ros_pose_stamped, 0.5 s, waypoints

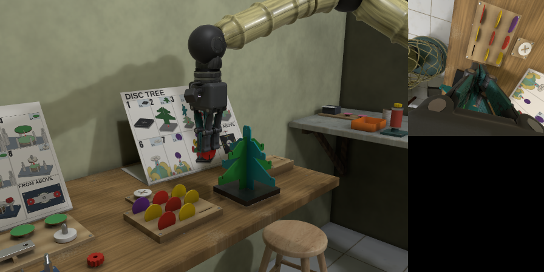R 644 244 176, 0 1 -100, 99 -12 0, 2. Camera 102 863 411, 65 -72 -25, -75 -67 -2
pose: {position: {x: 0.6443, y: 0.2443, z: 0.1758}, orientation: {x: -0.748, y: -0.664, z: -0.002, w: 0.004}}
gripper: {position: 0.0022}

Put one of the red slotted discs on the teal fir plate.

pose: {position: {x: 0.7023, y: 0.1177, z: 0.2023}, orientation: {x: -0.766, y: -0.643, z: 0.000, w: 0.001}}
gripper: {position: 0.0000}
